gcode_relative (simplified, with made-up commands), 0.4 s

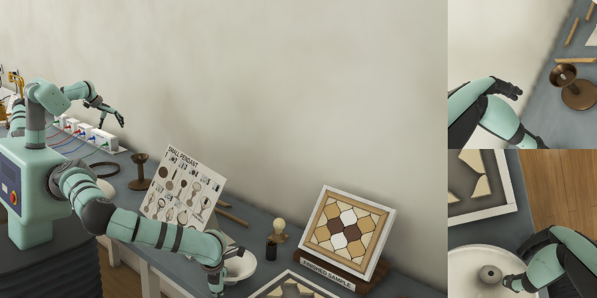R 291 -674 55, 73 43 -53, -46 -26 -85, 36, tips 13 15 105, 17 63 106, 4 64 105. L 481 279 273, 0 0 -100, -91 42 0, 81, tips 13 11 103, 18 -89 104, 3 -90 105. Base. Camera -412 -1411 845, 65 68 -35, 72 -69 0

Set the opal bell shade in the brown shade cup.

T1 G91 G1 X2.3 Y2.0 Z-1.4 A0.0 B0.0 C0.0 S29.0
T1 M100 (thumb) -0.1 5.7 0.0
T1 M100 (index) 0.0 -4.7 0.0
T1 M100 (middle) 0.0 -4.3 -0.3
